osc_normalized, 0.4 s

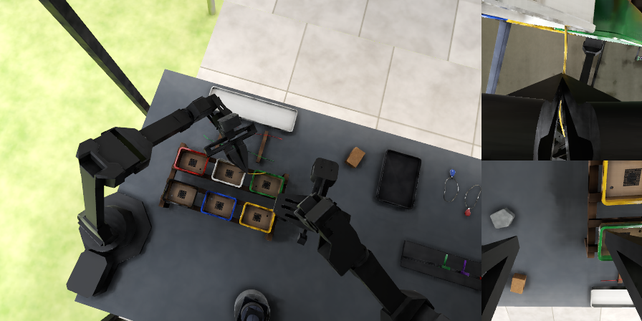R 289 -9 1021, 3 -6 -100, -7 100 -6, 66. L 352 158 946, -64 -76 -12, 77 -63 -12, 0. Camera 230 131 1697, 18 6 -98, 37 -93 1

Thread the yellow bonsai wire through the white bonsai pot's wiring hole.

[0.000, 0.000, 0.000, 0.000, 0.000, 0.000, -1.00, -0.011, 0.019, -0.063, 0.015, -0.041, 0.007, 1.00]
